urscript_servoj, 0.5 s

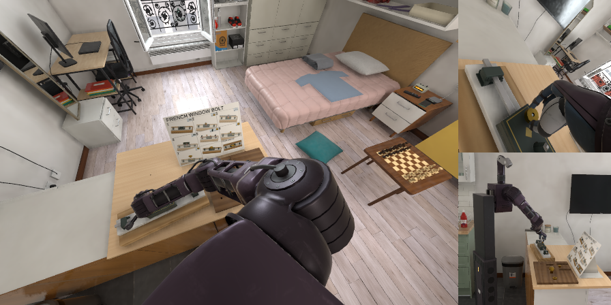R joints 43 9 -83 68 8 -58 77, 507 44 109, 0 0 -100, 100 4 0, 8, tips 3 24 103, 16 51 104, 6 38 53, -9 35 47, -18 35 43. Torso joints 920. Base. Head -48 55. Camera 100 -54 810, 38 -43 -82, -74 -67 0
servoj([0.7433, 0.1513, -1.4472, 1.1825, 0.1399, -1.0209, 1.3468])
rq_move(230)
set_thumb([0.003, 0.024, 0.103])
set_index([0.016, 0.051, 0.104])
set_middle([0.006, 0.038, 0.053])
set_ring([-0.009, 0.035, 0.047])
set_little([-0.018, 0.035, 0.043])
set_torso([0.920])
set_base([0.000, 0.000, 0.0000])
set_head([-0.8367, 0.9590])

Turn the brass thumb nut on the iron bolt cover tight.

servoj([0.7223, 0.1055, -1.4116, 1.1532, 0.0926, -1.1353, 1.4558])
rq_move(255)
set_thumb([0.016, 0.041, 0.098])
set_index([0.017, 0.036, 0.098])
set_middle([0.006, 0.038, 0.052])
set_ring([-0.009, 0.036, 0.047])
